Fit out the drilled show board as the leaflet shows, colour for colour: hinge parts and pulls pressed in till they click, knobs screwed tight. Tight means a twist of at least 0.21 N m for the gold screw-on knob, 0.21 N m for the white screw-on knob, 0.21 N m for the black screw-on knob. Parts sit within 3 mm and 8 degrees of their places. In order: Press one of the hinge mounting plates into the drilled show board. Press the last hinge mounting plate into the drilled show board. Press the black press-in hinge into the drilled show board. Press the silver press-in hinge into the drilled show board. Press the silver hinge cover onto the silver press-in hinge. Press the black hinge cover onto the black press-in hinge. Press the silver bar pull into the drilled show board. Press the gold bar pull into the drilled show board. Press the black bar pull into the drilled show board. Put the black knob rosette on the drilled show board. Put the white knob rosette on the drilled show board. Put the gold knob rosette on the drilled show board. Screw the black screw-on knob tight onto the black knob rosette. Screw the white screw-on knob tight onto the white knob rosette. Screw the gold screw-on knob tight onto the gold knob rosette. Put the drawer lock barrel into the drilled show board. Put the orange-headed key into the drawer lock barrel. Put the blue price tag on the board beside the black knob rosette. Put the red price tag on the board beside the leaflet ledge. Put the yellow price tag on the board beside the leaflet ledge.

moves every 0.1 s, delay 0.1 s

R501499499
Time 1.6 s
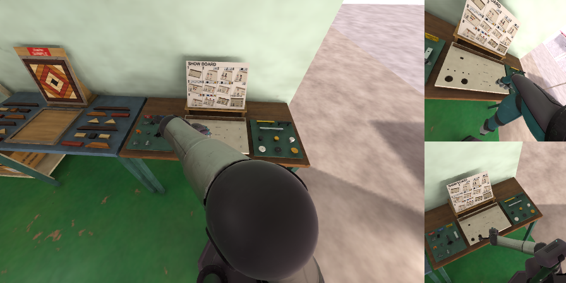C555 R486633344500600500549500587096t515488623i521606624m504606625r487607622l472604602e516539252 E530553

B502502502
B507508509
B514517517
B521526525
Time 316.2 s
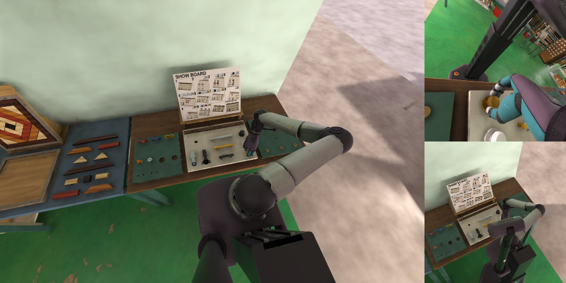C562 R563706345500600500480500402029t515522625i523564625m507567626r490543556l478542551e608610313 E488560

R499499501500430499500t499498500
R500499501500429499500t500501500i500503500m500502500r500498504l500499503e475482528
R499499501500429499500
R499499501500428499500t501502500i500503501r500498507l501498506e481479517
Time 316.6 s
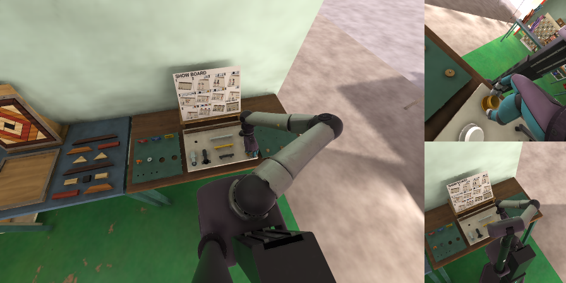C562 R564705346500600501553501415034t514520625i523569625m507571626r490542557l478541552e601603322 E488560

R499498501500428499500r500500504l500499503
R498498501500429499500r500500504e490476505
R498499500500429499500l500500502
R497499499500429500500r500500502
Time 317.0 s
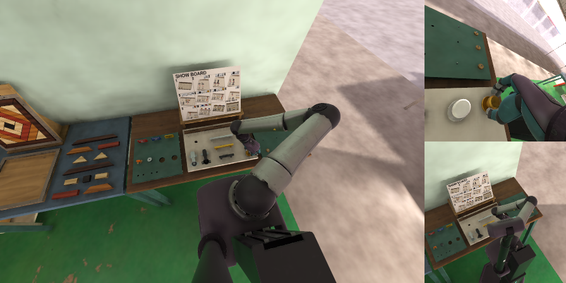C562 R564705346500600500598500479035t515522625i524571626m506572626r490541563l478540556e597596325 E488560

R497499499500429500500r500500502e500469488
R497498498500429500500l500500502
R497499497500429500500r500499501e510469474
R498499497500429500500r500499501
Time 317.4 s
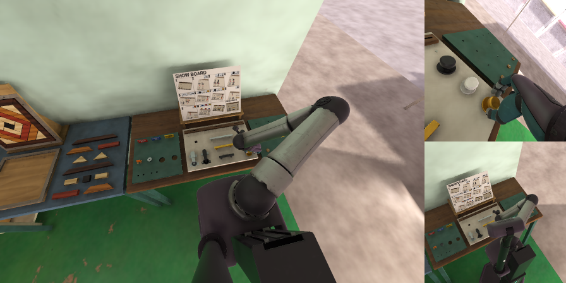C562 R563705347500600500584500554035t515522625i523571626m506572626r490541565l478540558e598585320 E488560

R498499497500429500500t500501500l501499501e517471459
R498499496500428500500
R499499495501428500500
R500499495501428500500e530492440
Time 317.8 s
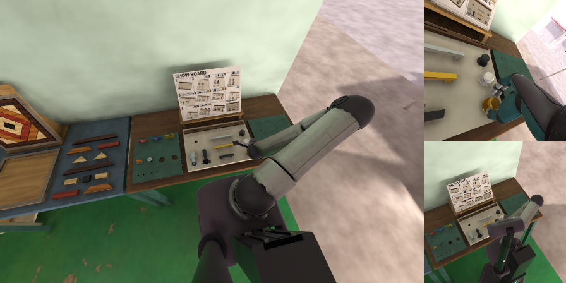C562 R561705347500600500520500598035t516521625i523571626m506572626r490540566l479539560e603576308 E488560

R502500494500429500500t499502499e539511430
R504501494500430499500t498503499
R508501495500431499500
R511500497501431498500e538574436
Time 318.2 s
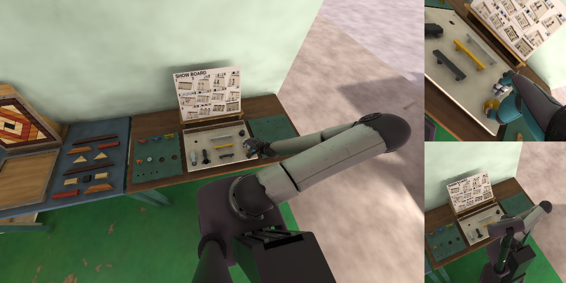C562 R559705346499600500444500583034t517522624i523571626m506572626r490540566l479539560e615584287 E488560

R512499499501431499500t497502500e525572464
R509498501501430500500t496502500e512559497
R504498501500430501500e501544527
R502498501499430501500e493530546
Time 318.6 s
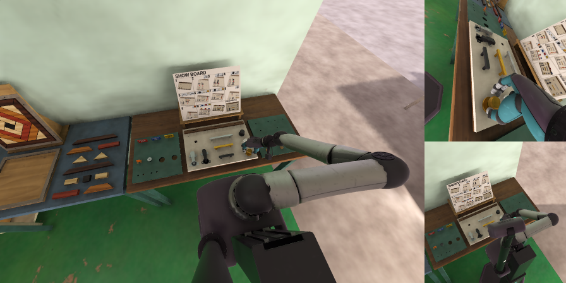C562 R562706345501600501402501520033t514523624i523571626m506572626r490540566l479539560e621603281 E488560

R501498501499429501500
R501498501499429501500
R500498501498429501500t501499500e476505563
R500498501498429500500
